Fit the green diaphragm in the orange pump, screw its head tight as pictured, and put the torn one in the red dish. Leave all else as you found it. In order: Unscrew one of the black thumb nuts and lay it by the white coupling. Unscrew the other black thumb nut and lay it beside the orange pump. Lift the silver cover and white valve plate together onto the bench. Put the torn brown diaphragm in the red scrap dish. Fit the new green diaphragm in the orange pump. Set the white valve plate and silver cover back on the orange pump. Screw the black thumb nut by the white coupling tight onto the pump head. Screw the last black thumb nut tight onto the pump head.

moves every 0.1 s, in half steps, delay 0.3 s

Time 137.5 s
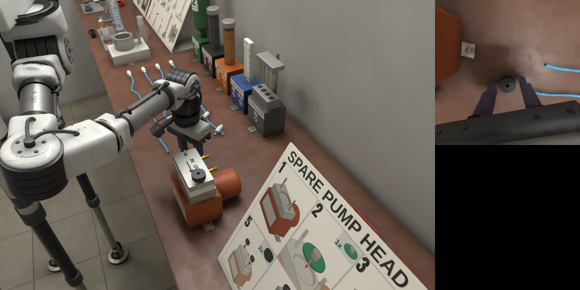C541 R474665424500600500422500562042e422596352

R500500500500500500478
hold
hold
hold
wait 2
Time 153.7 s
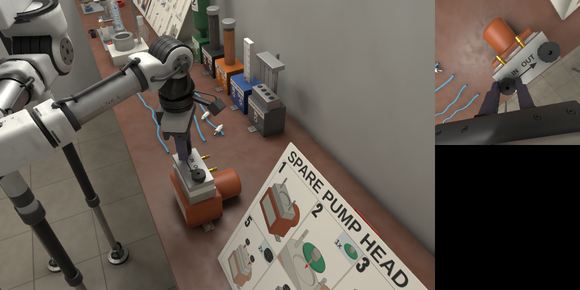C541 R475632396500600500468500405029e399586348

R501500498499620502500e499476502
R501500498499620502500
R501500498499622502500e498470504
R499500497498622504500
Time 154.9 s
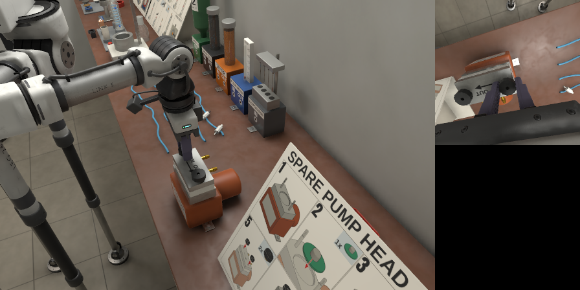C541 R475632396501600500487500599029e397571349

R499500497499622502500e501462512
R498500499499620502500
R499500497499620502500e504498502
R498500499501618503500
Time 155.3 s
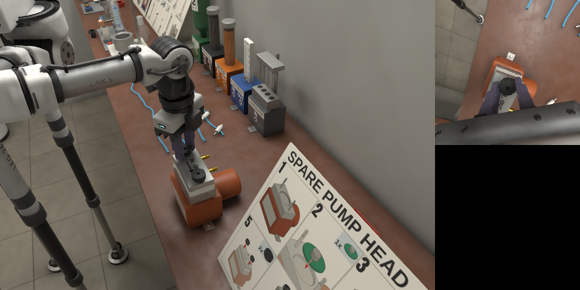C541 R475633396501600500569499572029e397563351

R498498499501608503500
R500498500498592504510e505502498
R499498497498564504509
R500498500501530503500
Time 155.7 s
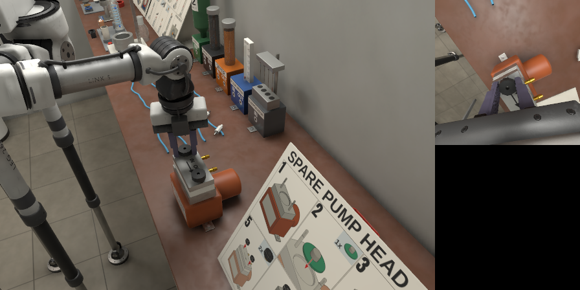C541 R475633396501600501600499494029e396561352

R500498500500478500500
R500500500500430500500
R500502500500400500500
R500502500500386500500e504530493
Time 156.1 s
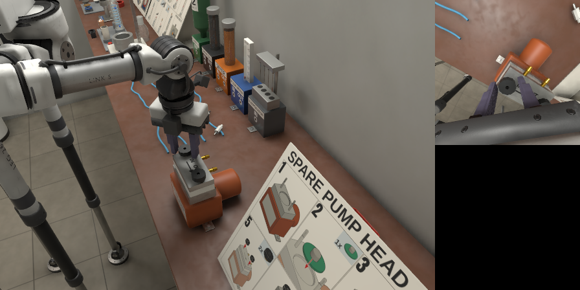C541 R475632396501600500596499473038e396564351

R500500500500382500500
R500500500500382500500e506530494
R500500500502382501500e504530493
R500502500502380501500e503526495
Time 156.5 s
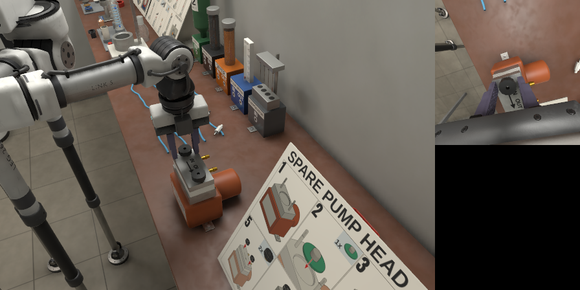C541 R475632395500600500586500552038e397571349

R500502500501380498500
R500500500501380498500e502526496
R500498500500380500500
R500500500500382500500e502518496
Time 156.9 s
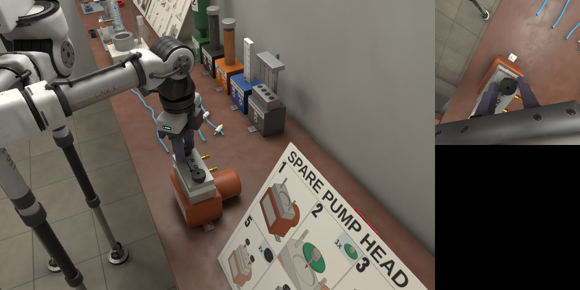C541 R475633395500600500513500599038e398577348

R500502500501382498500
R500500500501380498500e503518499
R500500500500380500500
R500500500500380500500e507520499
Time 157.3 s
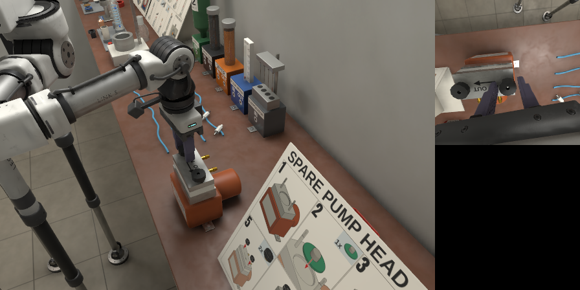C541 R475633395500600500431500572038e398582348

R502500501501380498500
R500500500501382498500e503518499
R500500500501382498500
R500500500500380500500e496478500
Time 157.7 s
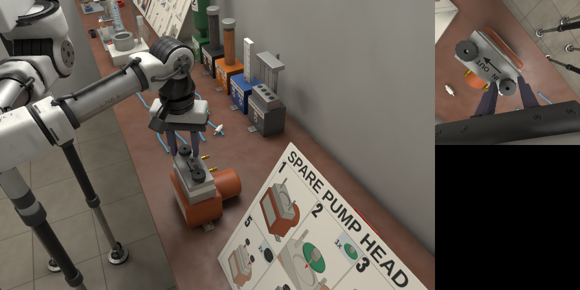C541 R475633396500600500402500480038e400587348

R500500500500380500500e494472499
R498498499500384500500
R500500500501394498500e498512499
R500502500501408498484
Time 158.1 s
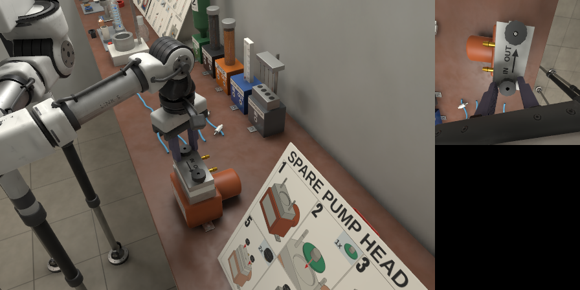C541 R475633395500600500445500416038e399586348

R500498500500436500500
R500498500500464500500
R500502500500484500500
R501502498
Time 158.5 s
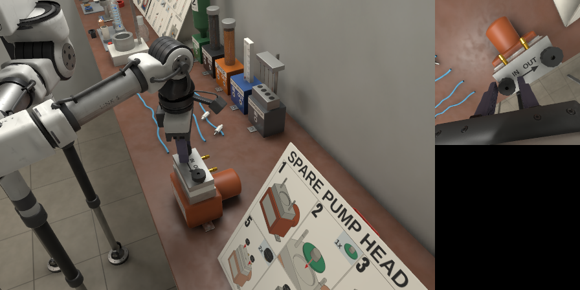C541 R475632396500600500509500400037e400588348

hold
hold
R501502498500502500490
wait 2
R501502498500538500500
R501502498500578500500
R501502498500602500500e495480502
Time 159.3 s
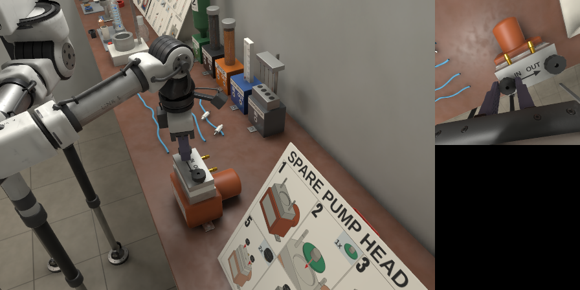C541 R475632396500600500516500401029e400589348

R501502498499616502500
R501502498499622502500
R501502498499622502500e497476501
R501502498499620502500
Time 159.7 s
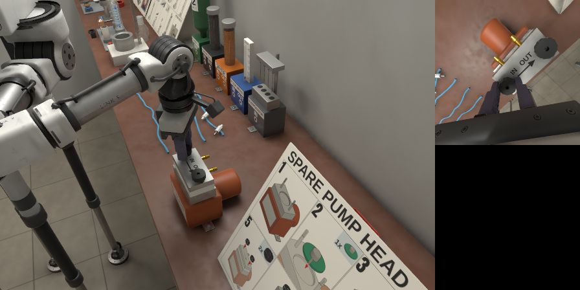C541 R475632396500600500459500409029e399586348

R501502498499622502500e496468503
R499502497498622504500
R499502497498622504500
R499502497498622504500e500470504
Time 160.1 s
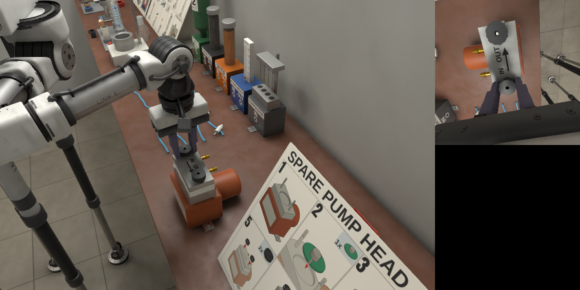C541 R475632396501600501403501475029e398581348

R499502497498622504500
R499500497501622503500e501468507
R499500497501622503500
R498500499501622503500e498464508
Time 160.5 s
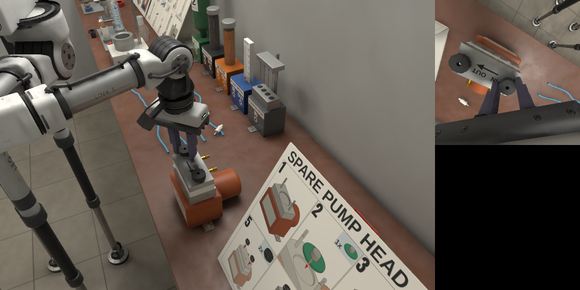C541 R475632396501600500428501569029e397575349

R498500499501622503500
R498500499501622503500e499464511
R498500499501622503500
R498500499499622502500
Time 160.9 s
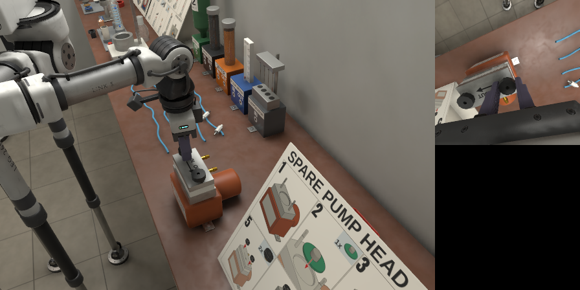C541 R475632396501600500498500600029e397568350

R498500499499620502500e501492503
R498500499499620502500
R498500499499618502500e502498501
R500500500501608503500e504508497
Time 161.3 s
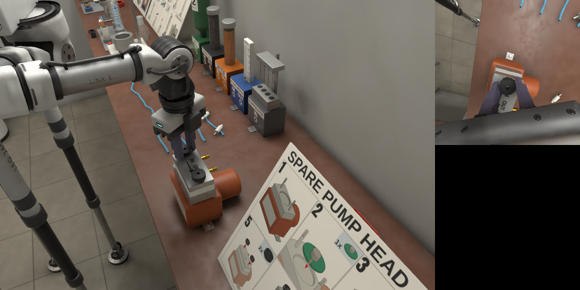C541 R475633396501600500577499564029e396563352

R500500500501592503510
R500500500501564503509
R500500500499530502500
R500500500499478502500
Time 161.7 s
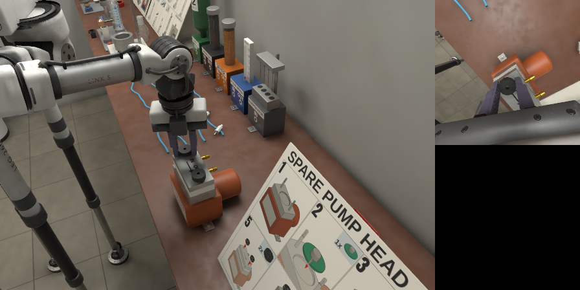C541 R475633396501600500599499486029e396563352

R498500499501430503500
R500502500502400501500e503532490
R500502500500388500500
R500500500500382500500e506532492
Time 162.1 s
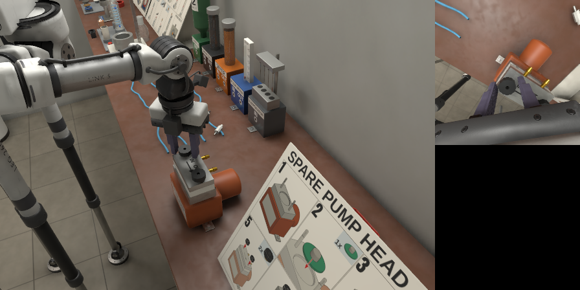C541 R475633396500600500598500481038e397565351

R500500500501380498500
R500500500501380498500e501530494
R500500500500380500500
R500500500500382500500e505526496
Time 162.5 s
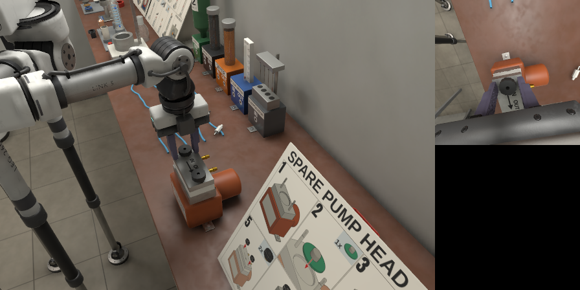C541 R475633395500600500579500561038e397572349

R501502498500382500500
R501500498501380498500e504524497
R500500500501380498500
R500500500500380500500e504520497
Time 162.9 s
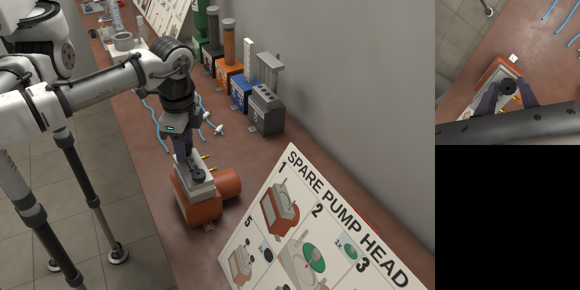C541 R475633395500600500503500600038e398579348

R500500500500380500500
R500500500500382500500e505522498
R499500502501382498500e506518501
R500500500501380498500
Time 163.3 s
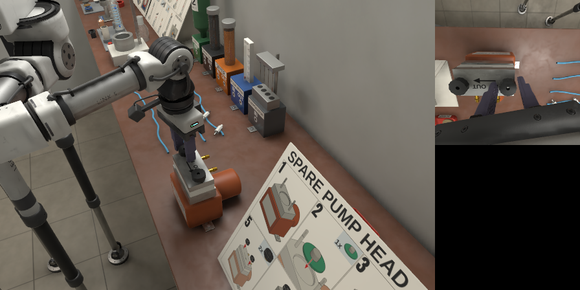C541 R475633395500600500423500564038e399584348

R500500500500380500500e505522498
R502500501500380500500e502496501
R500502500501382498500e495476502
R498500499501382498500e495488502
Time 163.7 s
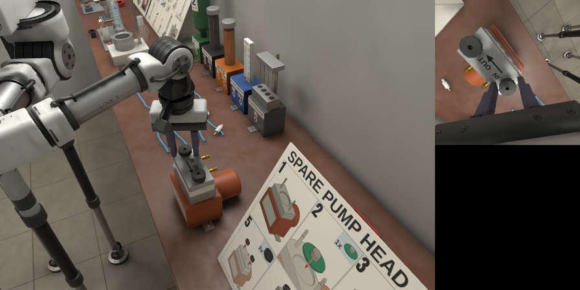C541 R475633395500600500402500480038e400589348

R500498500501382498500
R500500500500392500500e507522499
R502500501500408500480
R500500500500436500500
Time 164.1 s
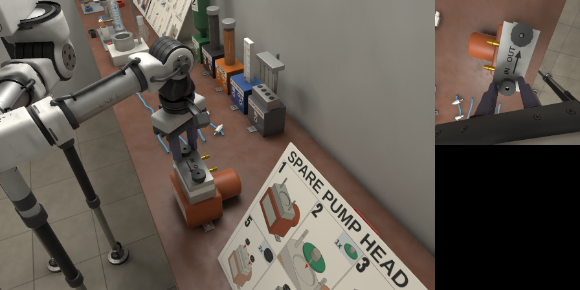C541 R475633395500600500454500411038e399588348

R500502500500472500500
R500500500500524500500
R501500498500570500500e493480501
R501500498500598500500
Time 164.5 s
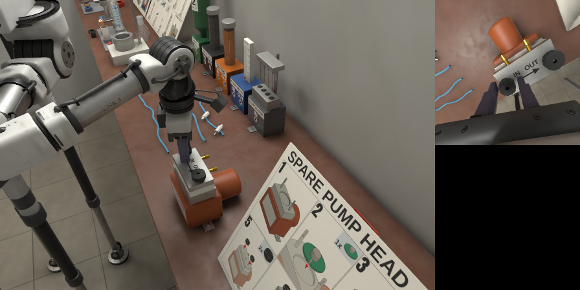C541 R475633396500600500511500401029e400591348

R501500498499612502500
R501500498499618502500e496474500
R501500498497620501500
R501500498497620501500
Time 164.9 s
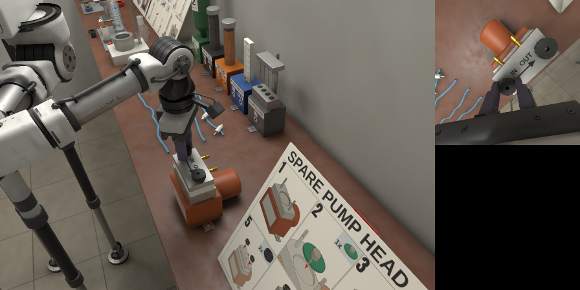C541 R475633396500600500458500409029e399587348

R501500498499620502500e496472503
R501500498499618502500
R501500498498618504500
R501500498498620504500e501470503
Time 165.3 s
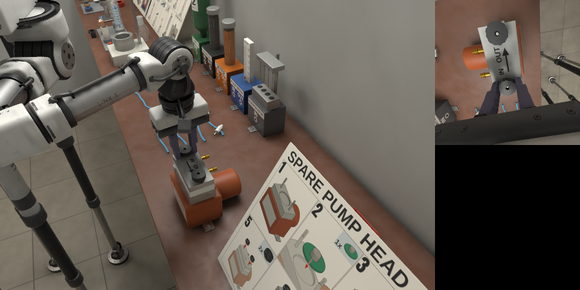C541 R475633396501600500403501475029e398582348

R500500500498620504500
R500500500499618502500e497464505
R501500498501618503500
R501500498501620503500e499470506
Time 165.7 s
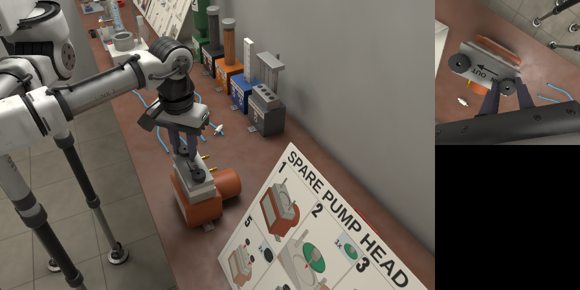C541 R475633396501600500420501560029e398576349

R501500498499618502500
R501500498499612502500e494466506
R501500498500604500500
R501500498500594500500
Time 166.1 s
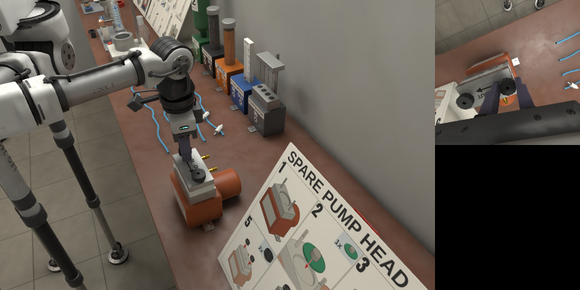C541 R475633396500600500496500600029e397570350

R501500498499582502500e496470507
R501500498499570502500
R501500498499560502500
R501500498499550502500e501502498
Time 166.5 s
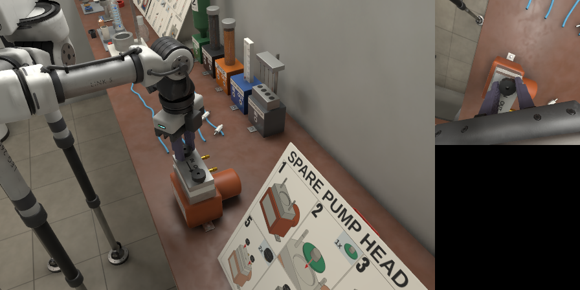C541 R475633396500600500565500576029e397564352

R498500499500540500500e500518496
R498500499500532500500e498516495
R500500500500526500500
R500498500500516500500
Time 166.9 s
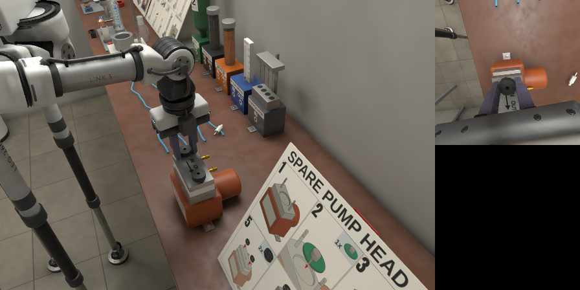C541 R475633395500600500590500543028e397563352

hold
hold
hold
hold
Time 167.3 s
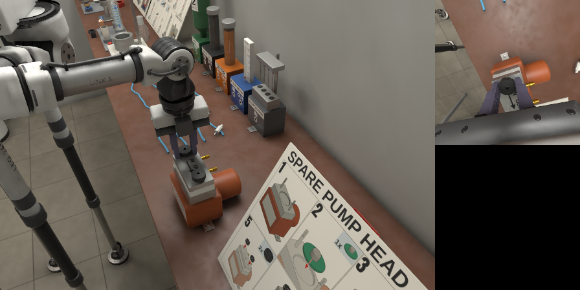C541 R475633395500600500595500530028e397564351

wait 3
R500498500500518500500
R500498500499534502500
R500498500499538502500
R500498500500532500500
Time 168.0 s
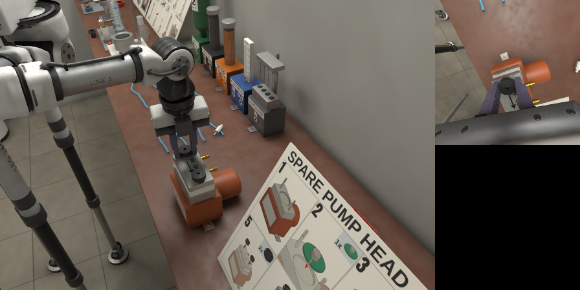C541 R475633395500600500597500525028e396564352

R500498500500520500500
hold
hold
R500498500500504500516
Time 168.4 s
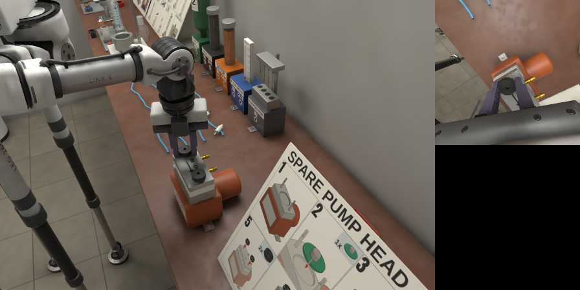C541 R475633395500600500600500506028e396562352

hold
hold
hold
hold
hold
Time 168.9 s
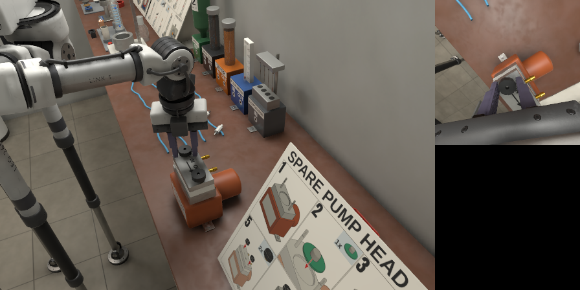C541 R475633395500600500600500504044e396562352

hold
hold
hold
R500502500
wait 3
R500486500500490500500
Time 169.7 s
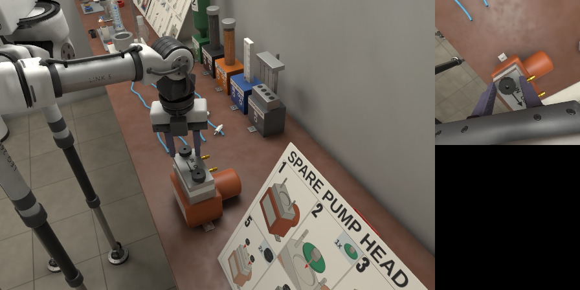C541 R475633395500600500600500504044e397562352

R500470500500480500500
R500452500498466499500
R497440501497454496536e486486506
R498434499491452486500e473484508
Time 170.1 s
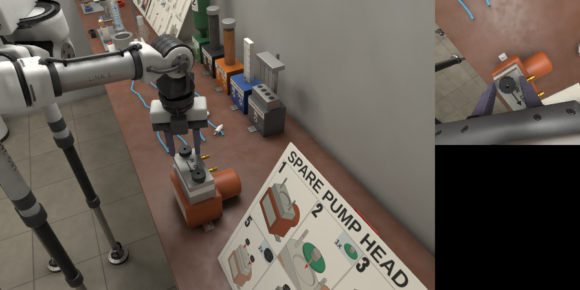C541 R475630395500600500599500511044e396562352

R498436499486456479500e462486507
R499440502482462479500
R499446502483468482500
R500460500487478486500
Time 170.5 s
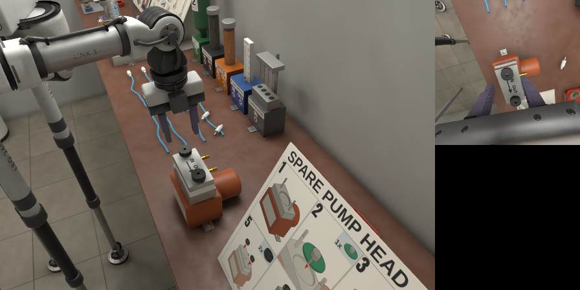C541 R475616395510599495590493544064e391559353

R500476500493486492500
R500490500497492496500
hold
R500500500
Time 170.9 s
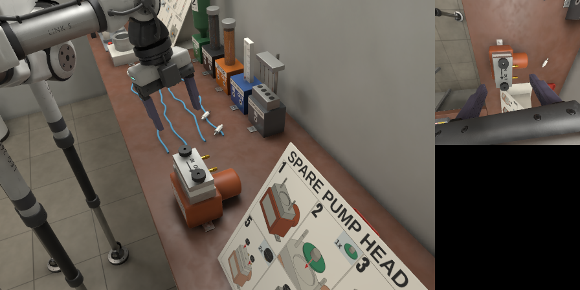C541 R475607396522597488579489560080e386558354

hold
hold
hold
hold
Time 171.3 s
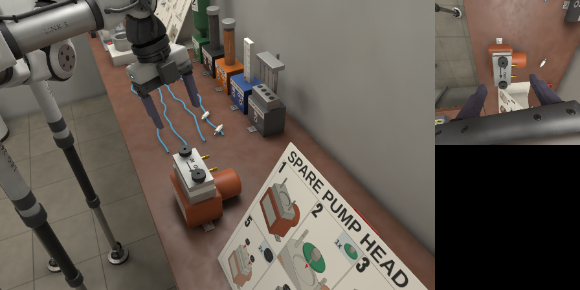C541 R474606396522597488578489561080e385558354

hold
hold
hold
hold
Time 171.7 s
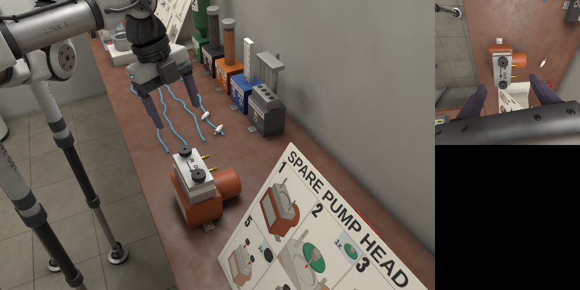C541 R474606396522597488578489561080e385558354

hold
hold
hold
hold
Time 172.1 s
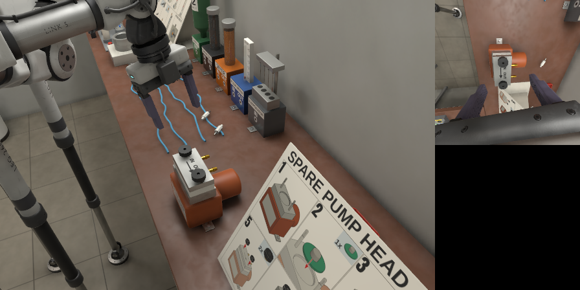C541 R474606396522597488578489561080e385558354

done
